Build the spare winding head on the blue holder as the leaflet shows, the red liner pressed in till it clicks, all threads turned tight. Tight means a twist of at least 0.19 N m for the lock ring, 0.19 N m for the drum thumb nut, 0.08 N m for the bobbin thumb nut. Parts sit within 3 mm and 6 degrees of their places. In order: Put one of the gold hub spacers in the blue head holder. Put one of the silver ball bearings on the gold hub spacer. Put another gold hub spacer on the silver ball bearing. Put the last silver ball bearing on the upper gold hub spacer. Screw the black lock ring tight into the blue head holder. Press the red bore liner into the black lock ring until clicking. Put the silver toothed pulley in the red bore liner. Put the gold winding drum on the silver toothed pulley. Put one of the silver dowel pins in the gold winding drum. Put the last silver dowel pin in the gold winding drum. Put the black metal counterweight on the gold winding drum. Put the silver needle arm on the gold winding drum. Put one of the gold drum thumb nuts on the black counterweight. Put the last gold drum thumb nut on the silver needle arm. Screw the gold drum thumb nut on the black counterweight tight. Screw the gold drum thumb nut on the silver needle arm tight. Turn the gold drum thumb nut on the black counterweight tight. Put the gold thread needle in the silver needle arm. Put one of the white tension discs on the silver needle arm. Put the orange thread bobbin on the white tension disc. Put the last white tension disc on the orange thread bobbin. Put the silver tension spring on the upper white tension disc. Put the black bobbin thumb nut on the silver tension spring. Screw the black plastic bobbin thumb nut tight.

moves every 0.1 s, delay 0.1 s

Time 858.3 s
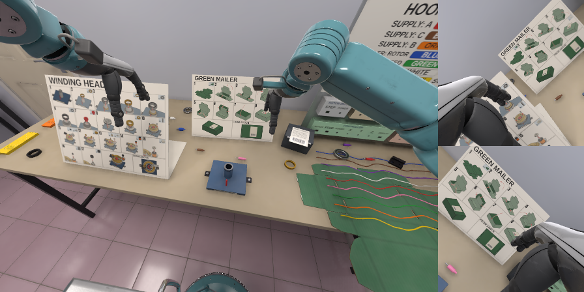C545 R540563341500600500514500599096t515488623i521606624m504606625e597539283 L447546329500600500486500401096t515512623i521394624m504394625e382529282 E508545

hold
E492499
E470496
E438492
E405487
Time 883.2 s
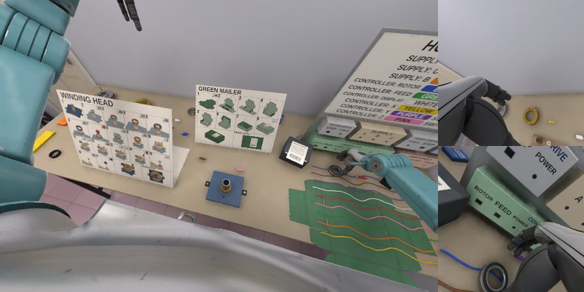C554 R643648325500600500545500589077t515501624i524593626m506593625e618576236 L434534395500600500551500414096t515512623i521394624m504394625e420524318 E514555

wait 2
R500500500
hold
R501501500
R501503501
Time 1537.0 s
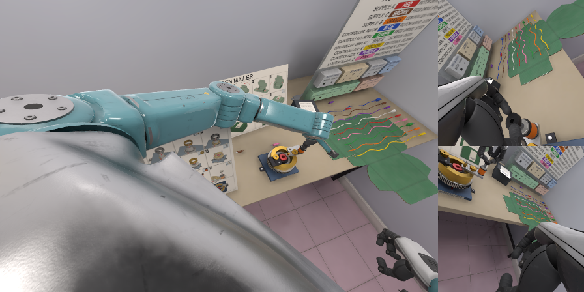C558 R612625238500600500547500588016t516525607i517569607m506543574e609545151 L593628330499600501414500448010t518471606i518435607m506457571e502562322 E539558

L500501500500538500500m500500497
L500500500500523499500t500495498i501505498m500500499e498495505
L500501500499499499500t500499500i500501500m500500501
L500501500499477500500t500501500i500499500m500500502e502504497
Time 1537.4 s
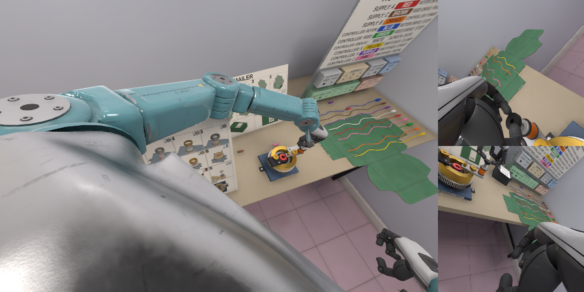C558 R612625238500600500547500588016t516525607i517569607m506543574e609545151 L593628330500600501403500478010t518471606i518435607m506457569e500559324 E539558

L499501500500459500500t500502500i500498500
L499501500500449500500t500503501i500497500
L500500500501445500500t500503500
L501499499501448500500t500495500i500504501m500500504
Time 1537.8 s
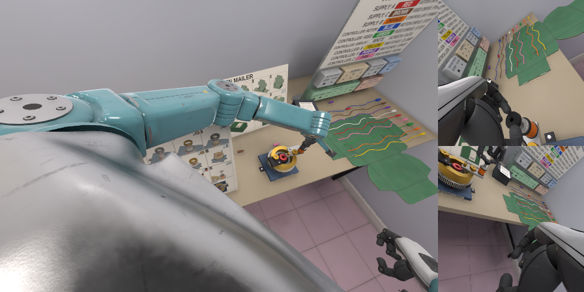C558 R612625238500600499547500588016t516525607i517569607m506543574e609544151 L593628330499600500437499422014t518473607i518433607m506457570e506563317 E539558

L501499498501458500500t500495500
L500500499501476500500
L500500500501500500500t500501500i500501500e501496500
L500501501500523500500t501498498i501504497m500500499
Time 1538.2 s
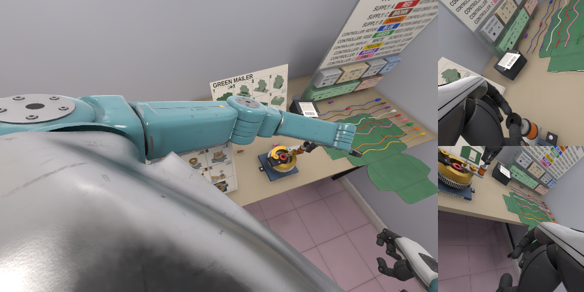C558 R612625238500600500547500588016t516525607i517569607m506543574e608545151 L593628330500600501468501405010t517470607i517435609m507457574e513562308 E539558

L500501501500541501500m500500497
L499501500500550501500t500497498i501504498
L500500500500552500500t500496499i501505499m500500497e473495530
L500500500499549500500m500500497e483489522
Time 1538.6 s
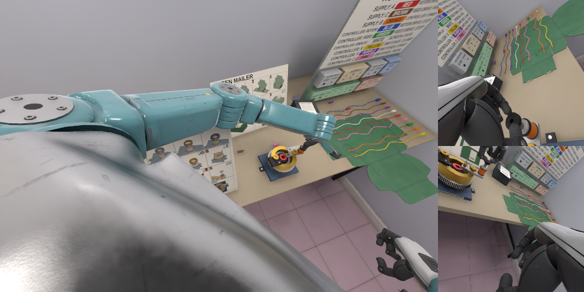C558 R612625238500600500547500588016t516525607i517569607m506543574e609545151 L593628330499600501417500444010t518471606i518436607m507457571e502562321 E539558

L500500500499540500500t500495498i501506498m500500497
L500500500499529499500t500496498i501505498
L500500500500507499500t500499499i500502499m500500501
L499501500500484500500t500501500i500499500m500500502
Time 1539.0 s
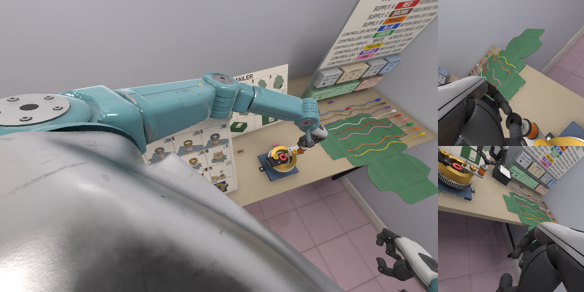C558 R612625238500600500547500588016t516525607i517569607m506543574e609545151 L593628330500600501402500480009t518471606i518436608m507457569e500560324 E539558

L499501499500463500500t500502500i500498500
L500501500500451500500t500503501i500498500
L500499500500445499500t500503500i500498500
L500499500501446500500t500497500i499500500m500500504
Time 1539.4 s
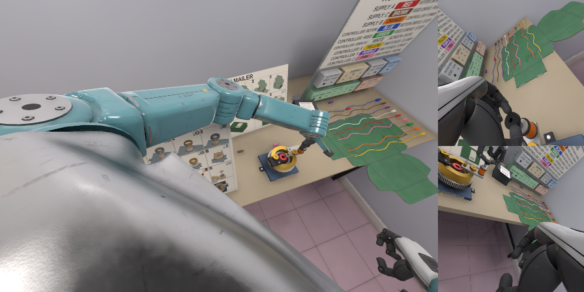C558 R612625238500600499547500588016t516525607i517569607m506543574e609545151 L593628330500600500433500426013t518473607i518433608m507457570e505562318 E539558

L500499499501455500500t500495500
L501499499501469500500
L500500500501493500500t500498500
L500500500501517501500t500500499i500502499
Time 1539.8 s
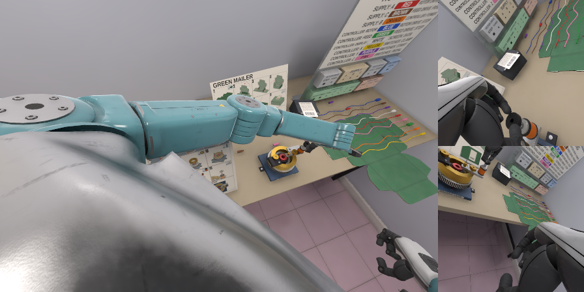C558 R612625238500600500547500588016t516525607i517569607m506543574e608545151 L593628330500600500470500405010t518470607i517433608m507457574e514562307 E539558

L500501502500537501500t500497498i501505498m500500497
L500501502500549500500t500494497i501508497e468499539
L499500501500552500500t500493496i501507497m500500497
L499500500499550500500t500491496i501508497m500500497e479491525
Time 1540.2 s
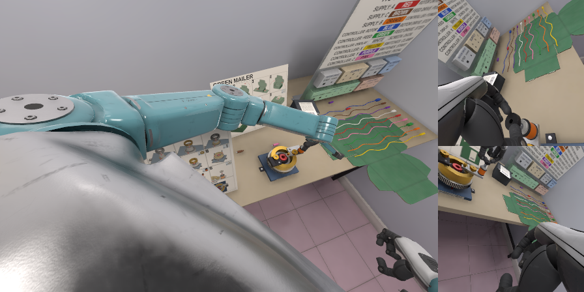C558 R612625238500600500547500588016t516525607i517569607m506543574e609545151 L593628330499600501420500439010t518470606i518435607m507457571e503562320 E539558

L500500501499543500500m500500497
L500500501499534499500t500492497i501508497
L500500501500514499500t500497499i501503499m500501500
L500500501500491500500t500501500i500499500m500500502
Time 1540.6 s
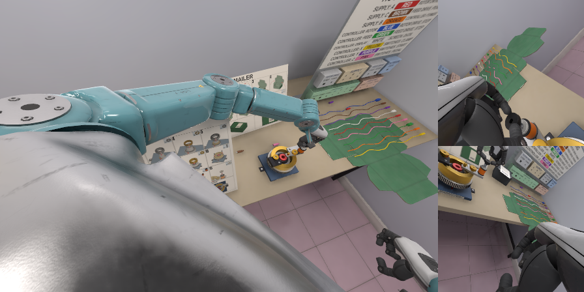C558 R612625238500600500547500588016t516525607i517569607m506543574e609545151 L593628330500600501402500480010t518470607i518435607m507457569e500560324 E539558

L500500500500470500500
L500500500500456500500t500502500i500498500
L500500499500448500500t500503500i500497500
L500500499500446500500i500500501m500500503
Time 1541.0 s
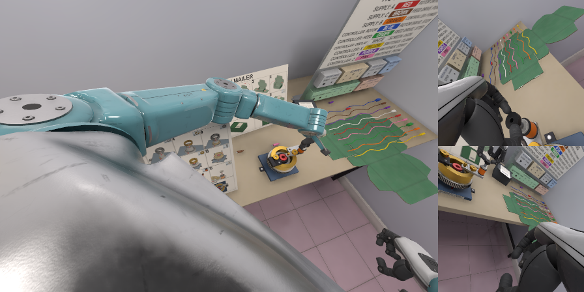C558 R612625238500600499547500588016t516525607i517569607m506543574e609545151 L593629330499600500428499431012t518472606i518433607m507457571e504562319 E539558

L500499498501452500500t500495500i500504501m500500504
L500499499501462500500t500495500
L500500499501483500500i500505500
L500501499501507500500t500501499i500501499
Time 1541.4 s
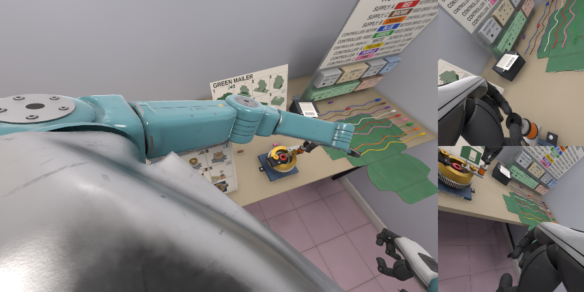C558 R612625238500600500547500588016t516525607i517569607m506543574e608545151 L593628330500600500472500404009t518470607i517435609m507457574e514563306 E539558

L500501500500530500500t500498498i501505497m500500498e478500532
L500501501499545500500t500497498m500500497
L500501500500551501500i501506498
L500501499500551500500t500495498i501506498m500500497e477493527
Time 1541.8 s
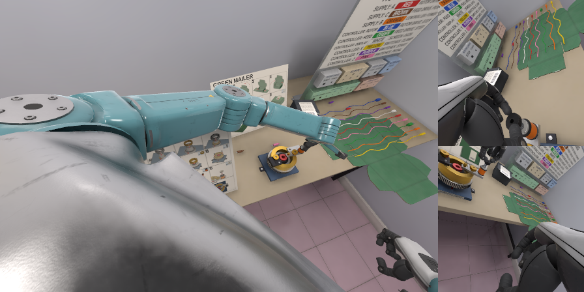C558 R612625238500600500547500588016t516525607i517569607m506543574e609545151 L593628330499600501425500434010t518471606i518436608m507457572e504562319 E539558

L500501500499547500500t500494498m500500497
L500501500499538500500i501507497m500500497
L500500500500523500500t500496499i501505499m500500499
L500500500500500500500t500499500i500501500m500500501
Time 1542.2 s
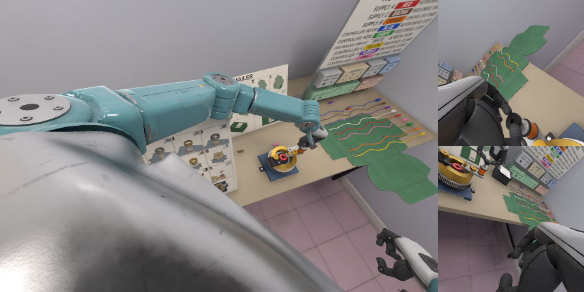C558 R612625238500600500547500588016t516525607i517569607m506543574e609545151 L593628330500600501402500481009t518471606i518436608m507457569e500560324 E539558

L499501500499477500500t500501500i500499500m500500502
L499501500500459500500t500502500i500498500
L499501500500448500500t500503500i500497500
L501499500501444499500t500504500i500497500
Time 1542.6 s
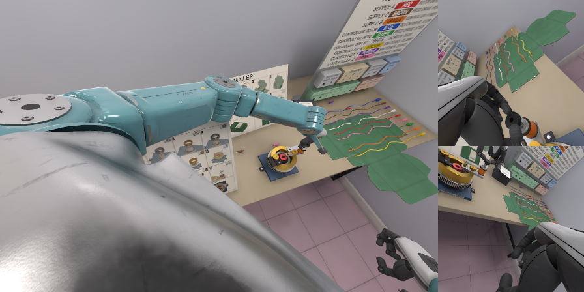C558 R612625238500600500547500588016t516525607i517569607m506543574e609545151 L593628330499600500423499436012t518472606i518434608m507457571e504562320 E539558

L500500499501448499500t500495500i500501500m500500504
L500499499501459500500t500495500i500501500
L500500499501476500500t500496500i500501500
L500500500501500500500t500501499i500501499
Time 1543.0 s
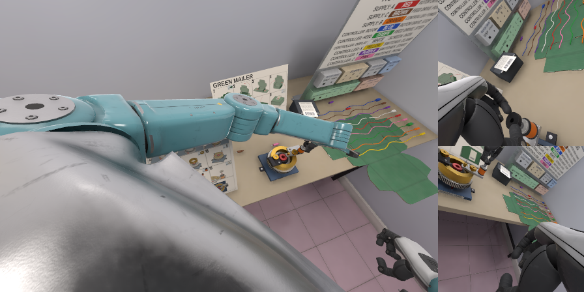C558 R612625238500600500547500588016t516525607i517569607m506543574e608545151 L593628330500600500471500404010t517470607i518434608m507457574e514562306 E539558

L500500501500523500500t500499498i500504498m500500499
L500500501500541501500t500496497i501507497m500500497
L500500501500550500500t500493497i501508497e469498537
L500500500500552500500m500500497
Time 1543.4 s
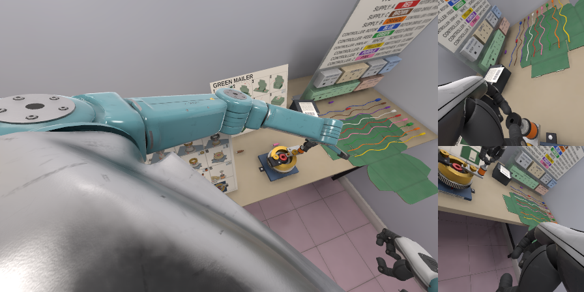C558 R612625238500600500547500588016t516525607i517569607m506543574e609545151 L593628330499600501429500430010t518471606i518435607m507457572e505563318 E539558

L500500500499549500500t500492497i501508497m500500497e483490521
L500500500499541500500m500500497
L500500500500531499500m500500497
L501500501500517499500m500500497
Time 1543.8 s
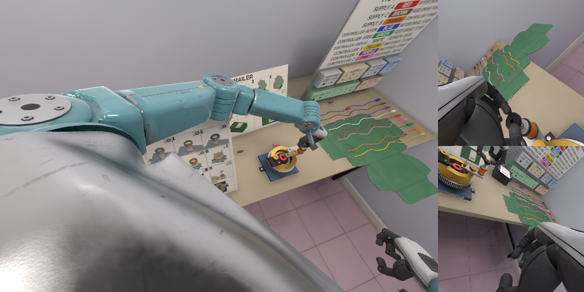C558 R612625238500600500547500588016t516525607i517569607m506543574e609545151 L593629330500600501402500481010t518470606i518435607m507457569e500561324 E539558

hold
L500500500m500500497
hold
hold
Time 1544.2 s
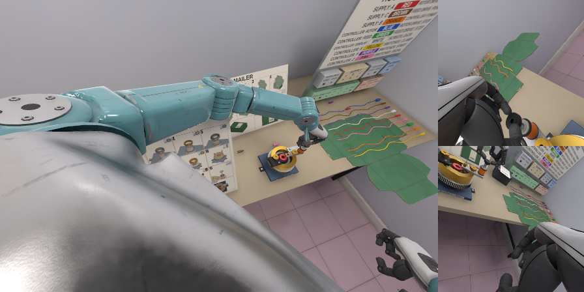C558 R612625238500600500547500588016t516525607i517569607m506543574e609545151 L593629330500600501401500486010t518471606i518435607m507457565e500561324 E539558

L500500500500489500500t500496499i501504499
L500501500500477501500t501500500i500501500m500500501
L499501500500463500500t500501500i500499500
L499501500500453500500t500502500i500498500
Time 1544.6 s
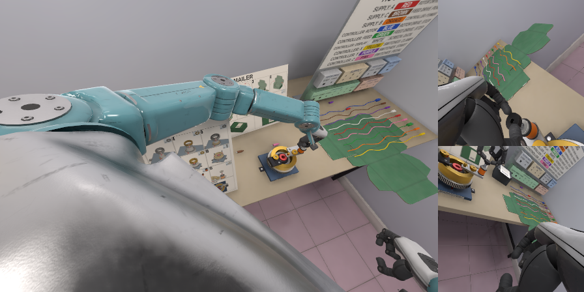C558 R612625238500600500547500588016t516525607i517569607m506543574e609545151 L593629330499600501410500457010t518471606i518435607m507457566e501561323 E539558

L500501499500447500500t499503500i499497500
L500500499500446500500t500498500i500500501m500500509
L500499498501455500500t500495500i500500501
L500500498501467500500t500495500i500501500
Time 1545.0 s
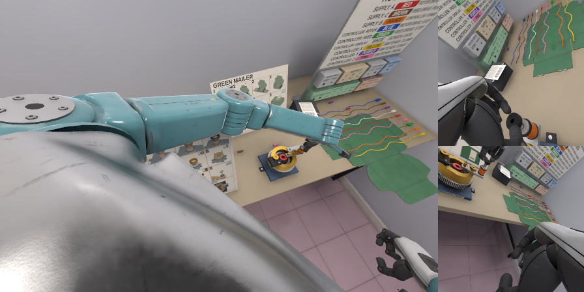C558 R612625238500600499547500588016t516525607i517569607m506543574e608545151 L593629330500600500460500408011t517471606i517434608m507457572e511563310 E539558

L500500500501491500500t500501500i500501499
L500500501501514500500t501498498i501504498m500500499e489500517
L500501502500535500500t501495497i501507497m500500497
L500501501500548501500t500492497i501508497
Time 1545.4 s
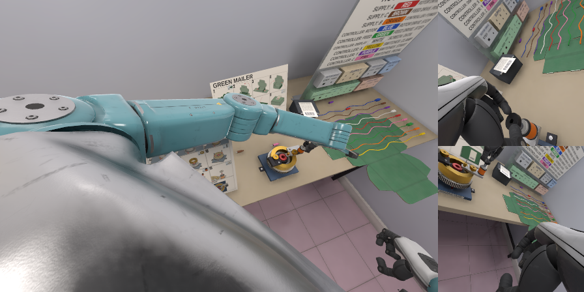C558 R612625238500600500547500588016t516525607i517569607m506543574e609545151 L593628330500600501450501414010t518471606i518436607m507457573e509563313 E539558

L499500500500552501500t500492497m500500497e471496534
L499501500499551500500t500491496m500500497
L500501501499544500500m500500497e488490516
L500501501499535500500m500500497
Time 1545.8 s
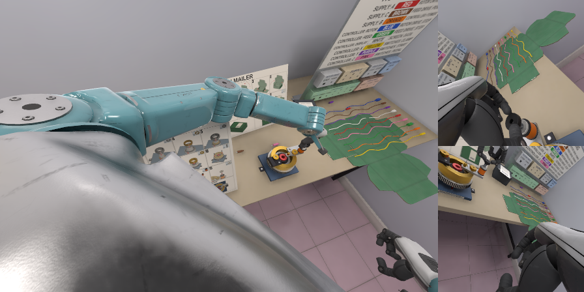C558 R612625238500600500547500588016t516525607i517569607m506543574e609545151 L593628330499600501406500466010t518471606i518435607m507457570e500560324 E539558

L500500501500516500500t500496499i500504499m500500499
L500501501500493499500t500501500i500500501m500500502
L499501500500471500500i500499500e501507495
L499501500500456500500t500502500i500497500
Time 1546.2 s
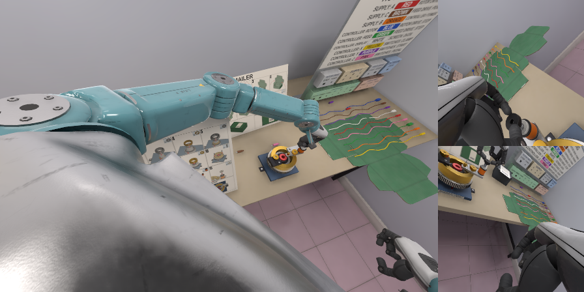C558 R612625238500600500547500588016t516525607i517569607m506543574e609545151 L593628330499600501407500463010t517471606i518435608m507457570e501561323 E539558

L500501499500447500500t500503500i500497500
L501500499500444499500t500502500i500499500m500500503
L500499498501451500500t500495500m499500504
L500499498501462500500t500495500
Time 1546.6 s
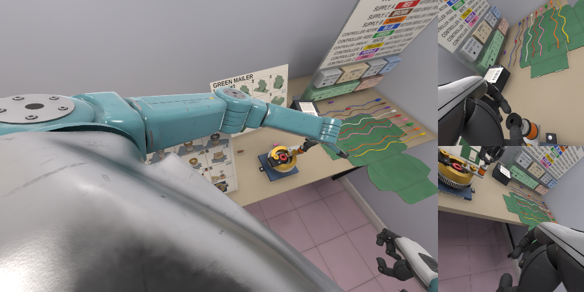C558 R612625238500600500547500588016t516525607i517569607m506543574e609545151 L593628330500600500457500410013t517473607i518433607m507457573e510563311 E539558

L500500499501484500500
L500500500500508500500t500501499i500501500
L500500501500530501500t500499498i500503499m500500498e478501530
L499501501500545501500t501495497i501506498m501500497
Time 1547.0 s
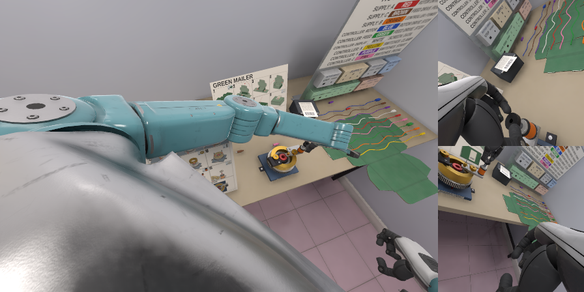C558 R612625238500600500547500588016t516525607i517569607m506543574e609545151 L593628330500600501454500411011t517471606i518434607m506457574e510563312 E539558

L500500500500551500500t501493497i501508497
L500500500499551500500m500500497e476493528
L500500500499547500500t500492497i501508497m500500497
L500500500499538500500m500500497
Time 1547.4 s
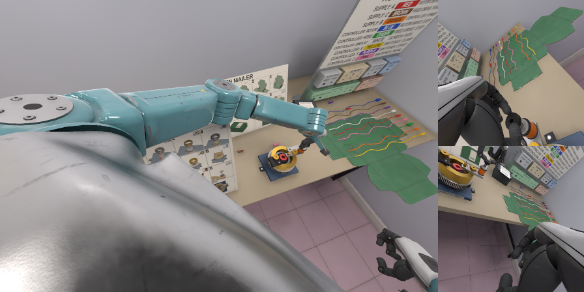C558 R612625238500600500547500588016t516525607i517569607m506543574e609545151 L593628330499600501407499463009t518470606i518435607m506457570e500561323 E539558

L501500500500523499500t500495498i501505498m500500499e498495504
L501501500500500499500t500499500i500501500m500500501
L500501500500478500500t500501500i500499500m500500502
L500501500500461500500t500502500i500498500
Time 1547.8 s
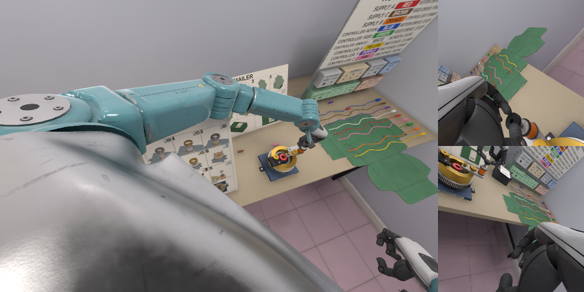C558 R612625238500600500547500588016t516525607i517569607m506543574e609545151 L593628330499600501405500468010t518470606i518435607m506457570e500560324 E539558

L500500500500451500500t500503501i500497500
L500499499500446499500t500503501
L500500499501447499500t500496500i500504500m500500504
L500500499501457500500
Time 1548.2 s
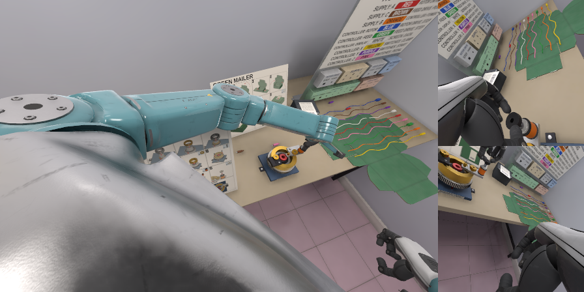C558 R612625238500600499547500588016t516525607i517569607m506543574e609545151 L593628330500600500451500413013t518472607i518433607m506457571e509563313 E539558

L500500498500474501500
L500500499500498501500t500501499i500500501
L500500500501521500500t501498498i501503499m500500499
L500501501500540500500t501494497i501506497m500500497e471501537
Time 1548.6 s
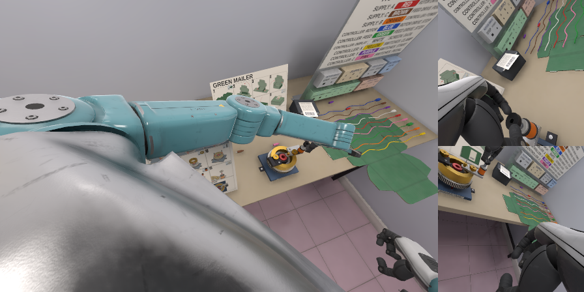C558 R612625238500600500547500588016t516525607i517569607m506543574e608545151 L593628330500600501459500409010t518471606i518435608m506457574e511563310 E539558

L500501501500550500500t500494498
L500501500500552500500t500493498i501507497m500500497
L500501500499549500500t500492497m500500497e482491522
L500501500499541500500i501508496m500500497
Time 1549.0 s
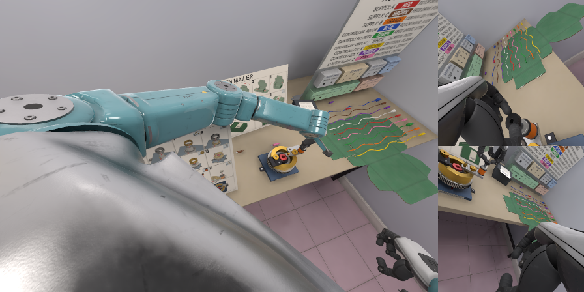C558 R612625238500600500547500588016t516525607i517569607m506543574e609545151 L593628330499600501409500458010t518470606i518435608m506457570e501561323 E539558

L500501501500530500500t500493497i501507497
L500500501500509500500t500498499i500503499m500500501
L500501500500486500500t500501500i500499500m500500502
L499501500500465500500
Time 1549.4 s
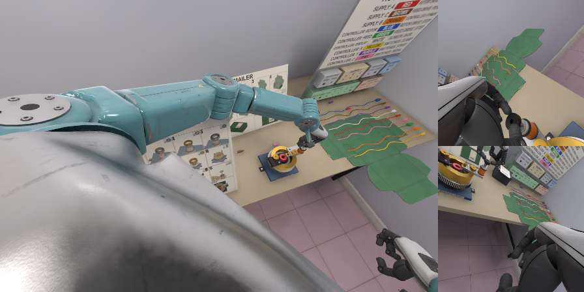C558 R612625238500600500547500588016t516525607i517569607m506543574e609545151 L593628330499600501404500472010t517471606i518435607m506457570e500560324 E539558

L499501500500452499500t500503500i500497500
L500500500500446499500t500503500i500497500
L500500500500445500500t500498500i500500501m500500504
L501499499501454500500t500495500i499500500
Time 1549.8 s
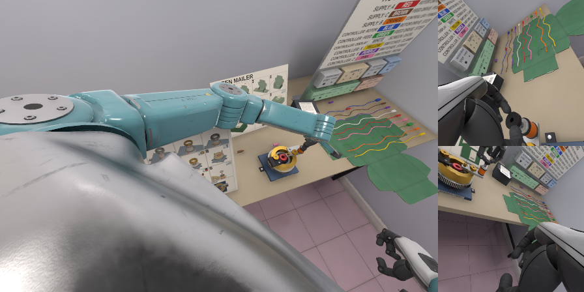C558 R612625238500600499547500588016t516525607i517569607m506543574e609545151 L593629330500600500447500415014t517473606i518432607m506457571e508563314 E539558

L500500498501467500500t500495500
L500500499501491500500t500499500i500501500
L500500500500514501500t500500499i500503499m500500499e490499515
L500500502500535501500t501499499i501504499m500500497
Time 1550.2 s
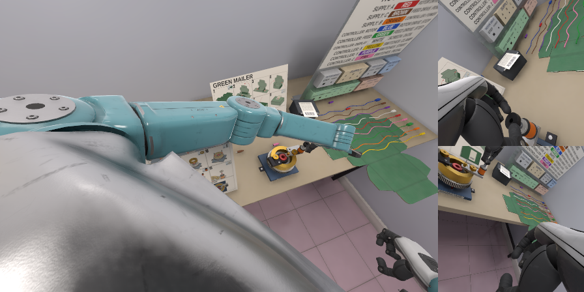C558 R612625238500600500547500588016t516525607i517569607m506543574e608545151 L593628330500600500463500407010t517470606i517434608m506457574e512563309 E539558

L500500501500548500500t501497499i501504499
L499500501500552500500t500495499i501504499m500500497e470496535
L499501500499551500500t500494498i501505498m500500497
L500501501499544500500m500500497e488490516
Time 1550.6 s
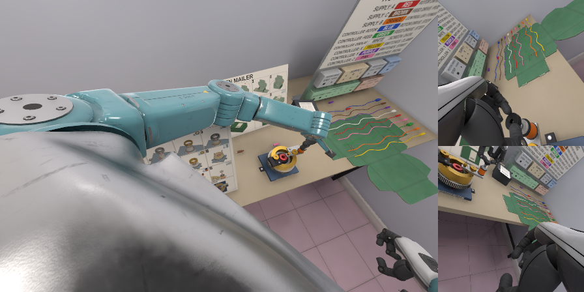C558 R612625238500600500547500588016t516525607i517569607m506543574e609545151 L593628330499600501412500453009t518470606i518435607m507457570e501561322 E539558

L500501501499535500500t500494497i501506498m500500497
L500500501500516499500t500497499i500503499m500500499
L500501501500493499500t500500501i500500501m500500502
L500501500500471500500t500501500i500499500e503507494
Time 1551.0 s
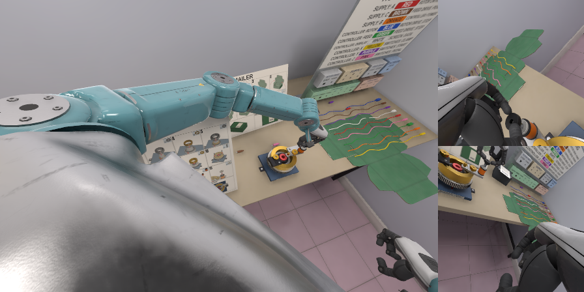C558 R612625238500600500547500588016t516525607i517569607m506543574e609545151 L593628330500600501403500475009t518470607i518435607m507457568e500560324 E539558

L500501499500455500500t500502500i500497500
L500500499500447500500t500504501i500497500
L500499499500445500500t500502500i499499500m500500503
L500499499501451500500t500495499m500500504
